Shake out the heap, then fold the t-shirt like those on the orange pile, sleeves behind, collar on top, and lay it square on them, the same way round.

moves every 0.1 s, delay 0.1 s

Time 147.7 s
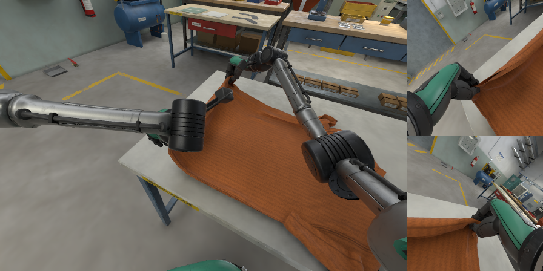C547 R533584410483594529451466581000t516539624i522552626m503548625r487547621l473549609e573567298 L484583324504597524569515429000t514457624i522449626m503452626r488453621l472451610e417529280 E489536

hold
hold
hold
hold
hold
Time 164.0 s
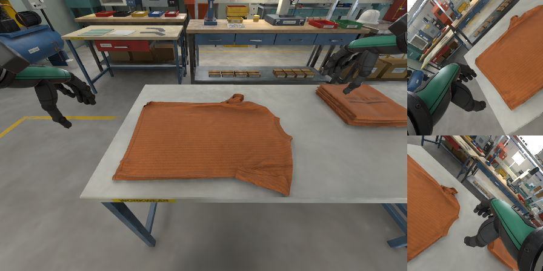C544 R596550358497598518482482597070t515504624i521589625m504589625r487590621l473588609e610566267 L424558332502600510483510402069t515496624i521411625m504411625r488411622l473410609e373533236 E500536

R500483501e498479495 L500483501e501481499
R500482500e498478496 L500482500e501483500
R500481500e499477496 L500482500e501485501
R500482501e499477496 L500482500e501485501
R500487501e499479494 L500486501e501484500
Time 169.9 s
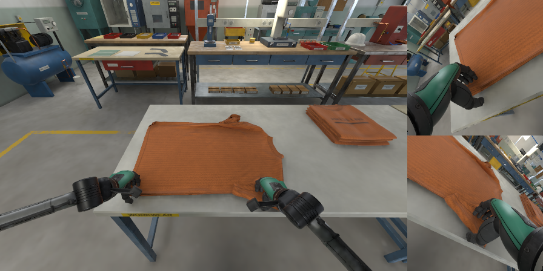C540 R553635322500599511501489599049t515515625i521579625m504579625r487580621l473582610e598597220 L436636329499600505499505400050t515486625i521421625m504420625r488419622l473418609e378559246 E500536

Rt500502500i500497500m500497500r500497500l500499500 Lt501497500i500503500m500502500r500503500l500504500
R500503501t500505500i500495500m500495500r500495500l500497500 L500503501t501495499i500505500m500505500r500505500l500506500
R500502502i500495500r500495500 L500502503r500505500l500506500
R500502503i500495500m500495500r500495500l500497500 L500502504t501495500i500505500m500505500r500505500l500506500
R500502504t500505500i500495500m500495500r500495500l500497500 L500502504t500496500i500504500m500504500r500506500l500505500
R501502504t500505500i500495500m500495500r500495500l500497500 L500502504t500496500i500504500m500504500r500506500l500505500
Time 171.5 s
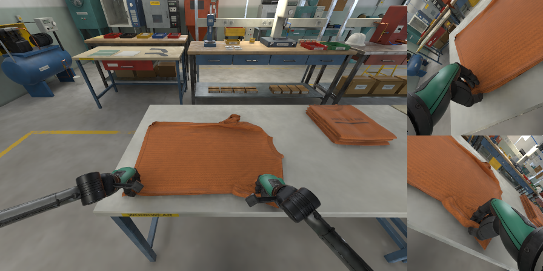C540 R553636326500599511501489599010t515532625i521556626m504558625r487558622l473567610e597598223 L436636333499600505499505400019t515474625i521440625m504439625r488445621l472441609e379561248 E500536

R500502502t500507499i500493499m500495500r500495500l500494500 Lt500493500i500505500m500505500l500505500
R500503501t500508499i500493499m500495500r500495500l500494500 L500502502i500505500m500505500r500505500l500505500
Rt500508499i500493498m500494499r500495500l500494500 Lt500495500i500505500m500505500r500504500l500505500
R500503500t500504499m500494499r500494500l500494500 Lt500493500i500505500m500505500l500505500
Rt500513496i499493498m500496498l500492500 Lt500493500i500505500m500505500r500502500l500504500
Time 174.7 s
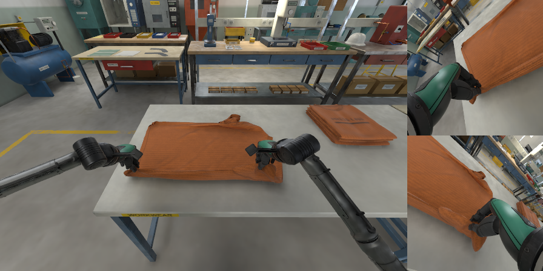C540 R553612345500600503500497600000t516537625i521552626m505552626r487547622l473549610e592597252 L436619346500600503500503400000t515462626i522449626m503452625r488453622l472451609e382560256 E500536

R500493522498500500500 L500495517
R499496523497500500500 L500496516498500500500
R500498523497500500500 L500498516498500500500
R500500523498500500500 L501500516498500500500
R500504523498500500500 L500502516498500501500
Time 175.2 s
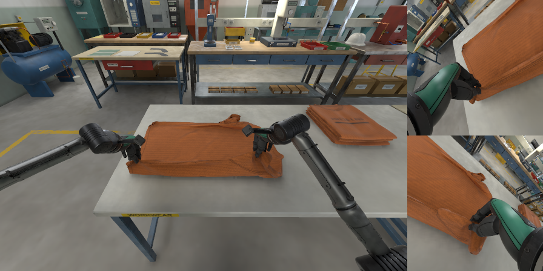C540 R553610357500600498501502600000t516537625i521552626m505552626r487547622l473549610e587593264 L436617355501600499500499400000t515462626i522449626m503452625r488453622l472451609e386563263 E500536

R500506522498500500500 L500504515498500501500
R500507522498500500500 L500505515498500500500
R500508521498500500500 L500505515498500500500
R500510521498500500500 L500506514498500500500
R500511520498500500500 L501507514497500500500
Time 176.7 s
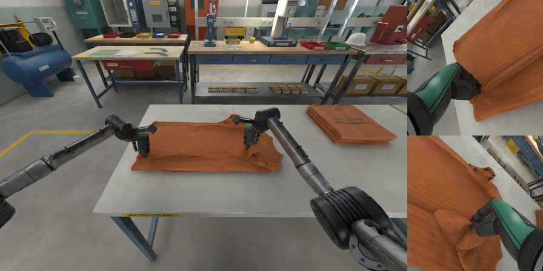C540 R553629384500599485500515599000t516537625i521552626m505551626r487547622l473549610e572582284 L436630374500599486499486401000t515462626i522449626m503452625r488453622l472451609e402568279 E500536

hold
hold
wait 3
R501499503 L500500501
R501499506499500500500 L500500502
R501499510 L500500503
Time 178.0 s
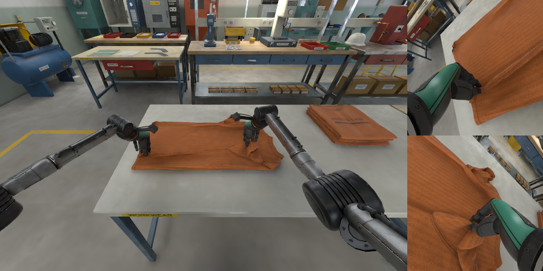C540 R555629391500599483501517599000t516537625i521552626m505551626r487547622l473549610e566572292 L436631376500599486499486401000t515462626i522449626m503452625r488453622l472451609e404568281 E500536

R502499509500500500500 L500500502
R501499506 L500500502
R500499504
hold
R500499500
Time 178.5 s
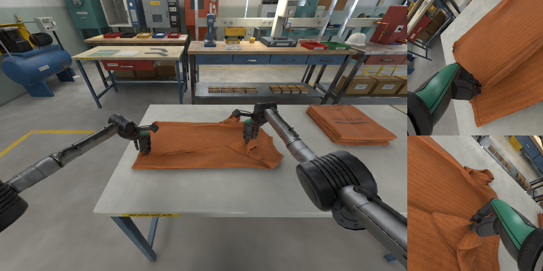C540 R555628394500598483501517598000t516537625i521552626m505551626r487547622l473549610e563566295 L436631377500599486499486401000t515462626i522449626m503452625r488453622l472451609e405568281 E500536

hold
hold
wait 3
R501499499
hold
hold
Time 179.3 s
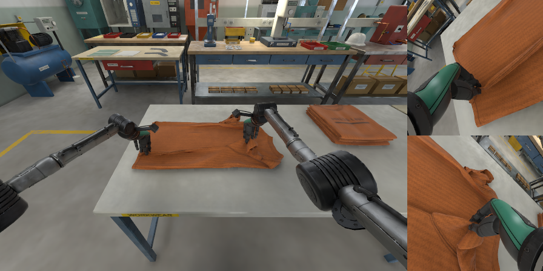C540 R555628394500599483501517599000t516537625i521552626m505551626r487547622l473549610e564567294 L436631377500599486499486401000t515462626i522449626m503452625r488453622l472451609e405568281 E500536

R501500500499500500500
hold
R500499501502500500500t505544476i497475487m500488493r500502500l499502500 L500499501t506457475i496524488m502509494r499497500l500498501
R500500501505501500500t501521491i499496498m499502498r499512501l498508501 L500499502t502480490i498506496m501495498r500492500l498490502
R501500501507501500500t499492499i500516501m498516500r499521501l498521501 L501500503t500509498i499485500m501478501r498474502l499479501
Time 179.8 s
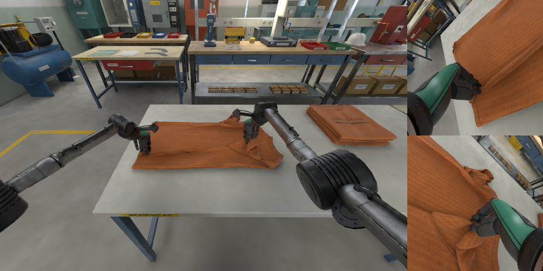C540 R555628394500599484501516599000t516537625i521552626m506552626r487548622l472550610e565569293 L436631377500599486499486401000t515461625i522449626m503452625r487452622l472450610e406568282 E500536

R501500502508500500500t499482499i500520500m498520499r500523500l500523500 L500500503t500521500i499479500m500477500r499472502l500477500
R500500502508500500500t499477500i500522498m499520499l501516499 L500500503t500525500i499479499m501479500r501481500l501484499
R500500502508500500500t500485500i500513498m500511499r501509499l501507499 L501500503t500517500i500486499m501490499r501494498l502493499
R499500502506500500500t500495500i500505499m500504500l501505499 L501500503t500505500i500496499m501497500l501496499
R500500502i500499500 L500500504t500499500r500500499
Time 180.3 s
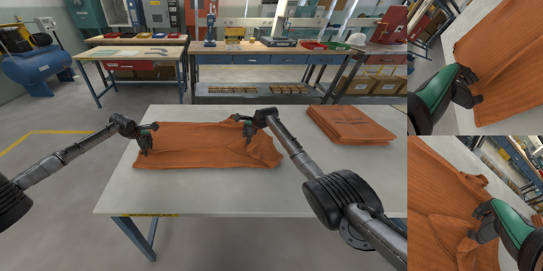C540 R555628396500600498501502600042t515518624i521576625m504575625r487574622l472573610e568577288 L436631379500599486499486401042t515482624i521425625m504425625r487425622l472426610e407568283 E500536

R500500503t500501500 L500500504
R500501504m500499500 L500500504
R499500504 L500500503
R499500503 L501499503
R502501502 L500500505501500500500
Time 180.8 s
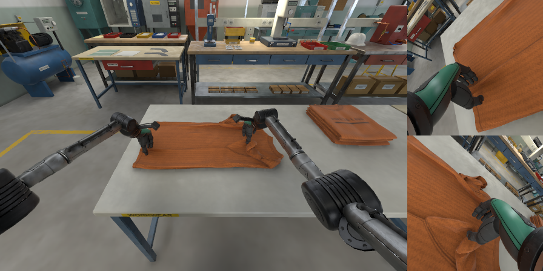C540 R555629398500600499501501600040t515519624i521574625m504574625r487575622l472577609e567575290 L436631381500599486499486401040t515481624i521425625m504426625r487425622l472423609e409568284 E500536

R508503502502500500500 L500502508503500500500
R514504502503500500500 L500504510505500500500
R519505502503500500500 L501504513507500500500
R522504502504500500500 L501503515508500500500
R524503502504500500500 L500502515508500500500
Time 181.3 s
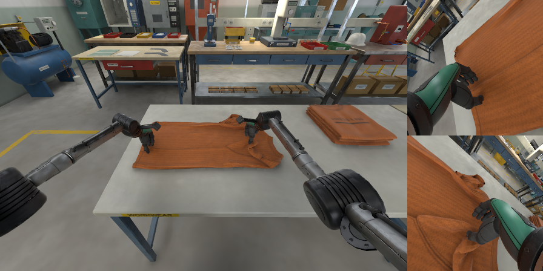C540 R562631399500600503501497600040t515519624i521574625m504574625r487575622l472577609e570575289 L436633387500600494499494400040t515481624i521425625m504426625r487425622l472423609e412569286 E500536

R523501503504500500500 L500500514506500500500
R523499504504500500500 L500499514504500500500
R522498504503500500500 L500498514503499500500
R522498504503500499500 L501497513503500500500
R521495503503500499500 L500493510503500500500
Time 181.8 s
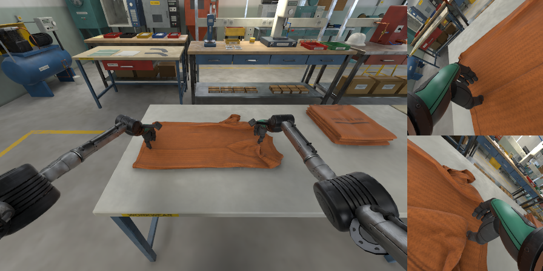C540 R574631401500600510501490600040t515519624i521574625m504574625r487575622l472577609e574574289 L436633395500600502500502400040t515481624i521425625m504426625r487425622l472423609e418569289 E500536

R517490501502500500500 L499487507
R511483499 L498481504502500500500
R507480497 L498478501
R503478497 L497477499
R502477497499500500500 L497476500
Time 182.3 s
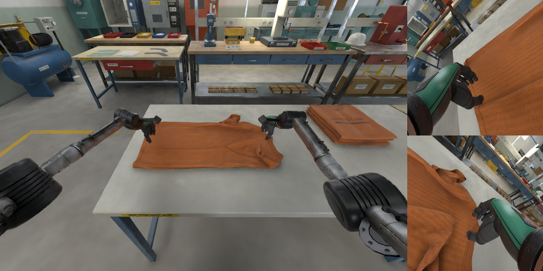C540 R580624401500599512501488599040t515519624i521574625m504574625r487575622l472577609e579575287 L436624397500600505499505400040t515481624i521425625m504426625r487425622l472423609e415566289 E500536

R502477497 L497476500
R501478496499500500500 L498477500e492489501
R501478496 L498477499
R501478496499500500500 L497476500
R501479497 L498479499
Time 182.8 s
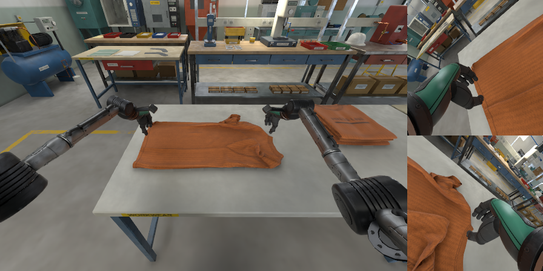C540 R581612399500599511501489599040t515519624i521574625m504574625r487575622l472577609e582574286 L434612397500600506499506400040t515481624i521425625m504426625r487425622l472423609e411561289 E500536

R501484497 L498484500
R500490498 L499490500
R500496499 L500495500
hold
hold
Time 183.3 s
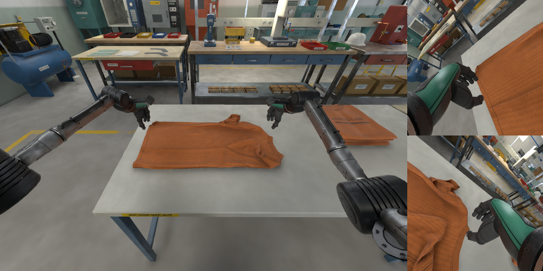C540 R581606398500599510501490599040t515519624i521574625m504574625r487575622l472577609e583574286 L434606397500600505499505400040t515481624i521425625m504426625r487425622l472423609e411559289 E500536

hold
R496500496499500500500e504501498
R491501492e504505495
R487503488499500500500e503509492
R484504486499500500500
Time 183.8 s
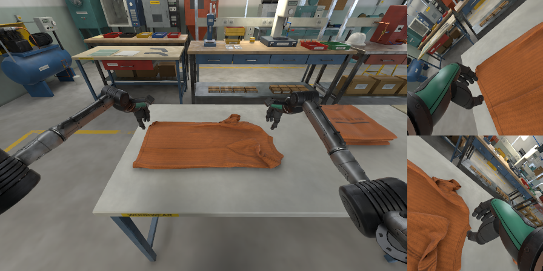C540 R578607396500600509501491600040t515519624i521574625m504574625r487575622l472577609e584576284 L434606397500600505499505400040t515481624i521425625m504426625r487425622l472423609e411559289 E500536

R483504485498500500500
R483504485
R483504485498500500500
R483505485498500500500
R483505486498500501500
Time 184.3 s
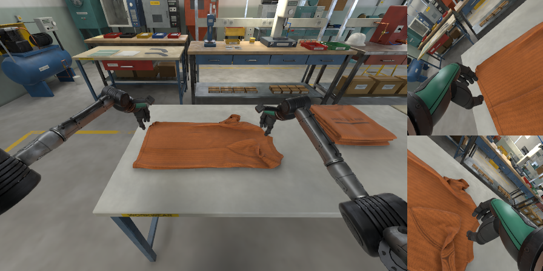C540 R569609388501600507501493600040t515519624i521574625m504574625r487575622l472577609e584582279 L434606397500600505499505400040t515481624i521425625m504426625r487425622l472423609e411560289 E500536

R483506485498499501500
R483506485498499500500
R484507485497500500500
R484508486497500500500
R485509486497500500500
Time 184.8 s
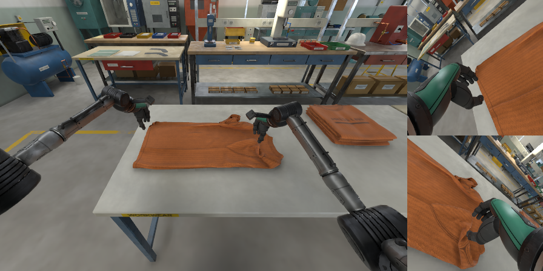C540 R560613380500600503501497600040t515519624i521574625m504574625r487575622l472577609e584586275 L434606397500600505499505400040t515481624i521425625m504426625r487425622l472423609e411560289 E500536

R487512486
R489515487498500500500
R491518488
R493519490
R495520492
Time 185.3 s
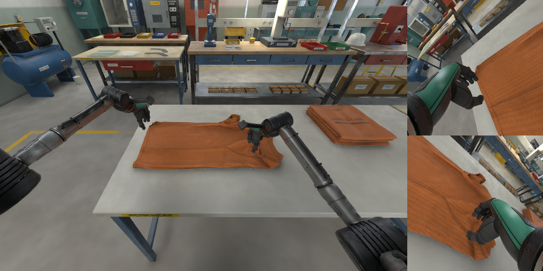C540 R554622373500600500501500600040t515519624i521574625m504574625r487575622l472577609e583591271 L434606397500600505499505400040t515481624i521425625m504426625r487425622l472423609e411560289 E500536

R496520492
R498520493
R502518494
R511512496
R519505499
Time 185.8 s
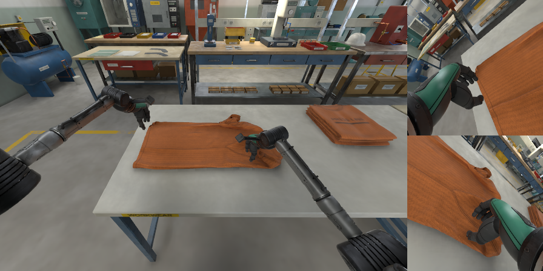C540 R555631370500600500501500600040t515519624i521574625m504574625r487575622l472577609e584594266 L434606397500600505499505400040t515481624i521425625m504426625r487425622l472423609e411560289 E500536

R523501501
R524501501
R523501501
R523501501
R523501502
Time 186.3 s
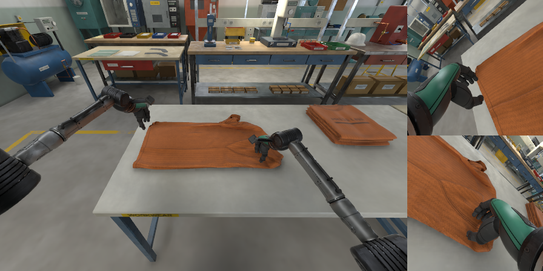C540 R567632371500600500501500600040t515519624i521574625m504574625r487575622l472577609e588592265 L434606397500600505499505400040t515481624i521425625m504426625r487425622l472423609e411560289 E500536

R524500503
R523499503
R523500503
R523500503
R523499503
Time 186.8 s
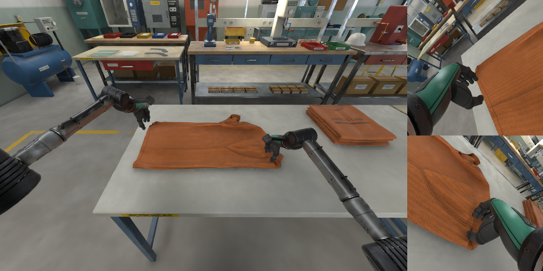C540 R580632372500600500501500600040t515519624i521574625m504574625r487575622l472577609e592590264 L434606397500600505499505400040t515481624i521425625m504426625r487425622l472423609e411560289 E500536

R523497503
R522494503
R518489504502500500500
R512484505503500500500
R508481507503500500500
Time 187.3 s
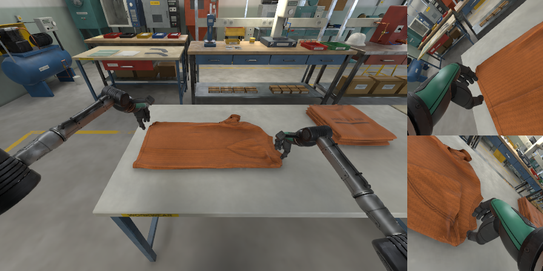C540 R590628374500600502501498600040t515519624i521574625m504574625r487575622l472577609e595587265 L434606397500600505499505400040t515481624i521425625m504426625r487425622l472423609e411560289 E500536

R505479508503500500500
R503478508503500500500
R501478508503500500500
R501478508
R501479507502500500500
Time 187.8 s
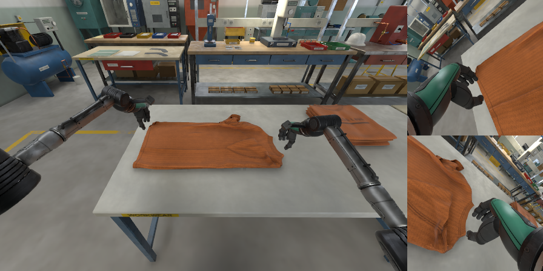C540 R591617379500600507501493600040t515519624i521574625m504574625r487575622l472577609e596584268 L434606397500600505499505400040t515481624i521425625m504426625r487425622l472423609e411560289 E500536

R500482506
R500487504501500500500
R500493502
hold
hold
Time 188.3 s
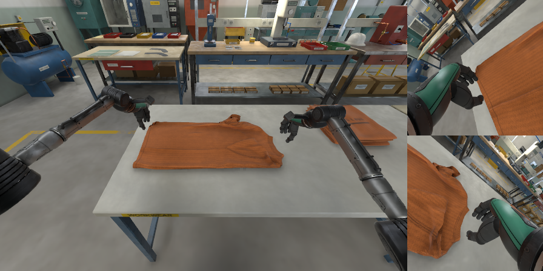C540 R592611381500600508501492600040t515519624i521574625m504574625r487575622l472577609e596582270 L434606397500600505499505400040t515481624i521425625m504426625r487425622l472423609e411560289 E500536

hold
B501500500
B506499500
B513498500
B519497500
B525496499
B530495499
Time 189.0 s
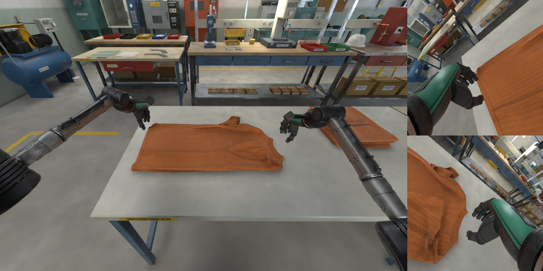C540 R592611381500600508501492600040t515519624i521574625m504574625r487575622l472577609e597582272 L434606398500600505499505400040t515481624i521425625m504426625r487425622l472423609e411560291 E500536

B533494499
B535494500
B537494499
B537494499
B535495499
